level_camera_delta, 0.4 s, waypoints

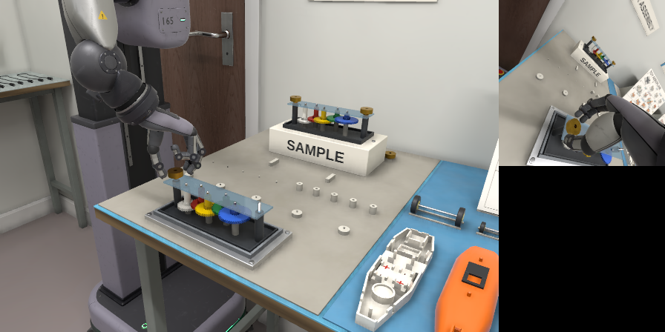R -120 261 586, 1 100 -1, 87 0 50, 31, tips 13 17 104, 20 60 105, 5 61 105, -8 34 55. Base. Camera 342, 0 40 92, 100 0 0

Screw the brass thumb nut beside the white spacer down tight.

R498501501500442501501t500500500i500499500m500501499r500500500 B500500500
